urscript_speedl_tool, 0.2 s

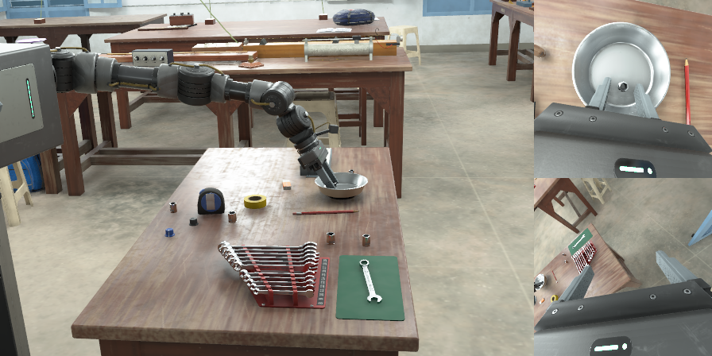R -494 224 1005, 69 66 -29, -53 19 -83, 110. L 158 613 1716, 50 86 -13, -25 0 -97, 42. Camera 646, -1 32 95, 100 4 0

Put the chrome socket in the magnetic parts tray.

speedl(in_tool([0.000, 0.000, 0.000, 0.00, 0.00, 0.00]), a=5) # right
rq_move(0) # right
speedl(in_tool([0.006, 0.001, -0.012, 0.00, 0.00, 0.00]), a=5) # left
rq_move(158) # left
